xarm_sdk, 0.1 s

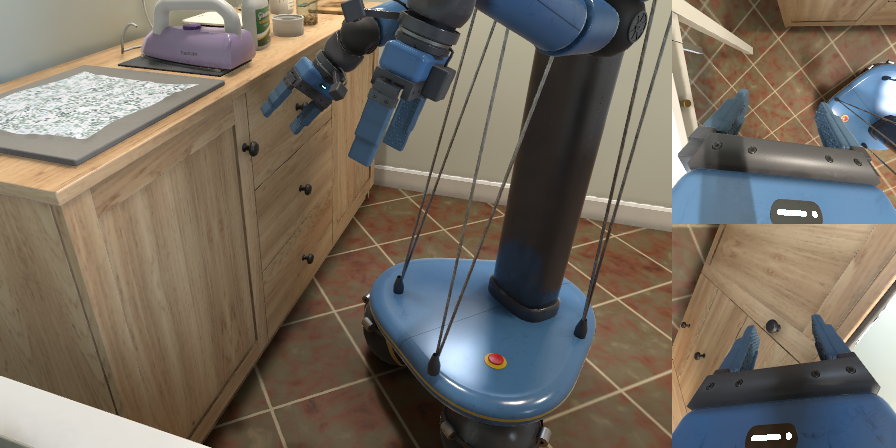R 424 -215 324, 65 -25 -72, 76 18 62, 74. L 457 241 445, 31 -11 -94, -78 -59 -19, 94. Camera 764 772 702, -36 -78 -52, -91 42 0
right.set_servo_cartesian([424.4, -215.0, 324.5, 139.2, 18.2, 88.3])
right.set_gripper_position(669)
left.set_servo_cartesian([457.0, 241.4, 445.0, -168.6, -16.0, -56.1])
left.set_gripper_position(850)

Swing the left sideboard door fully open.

right.set_servo_cartesian([415.7, -225.6, 302.7, 141.9, 30.4, 97.0])
left.set_servo_cartesian([456.9, 241.3, 445.2, -168.6, -16.0, -56.1])
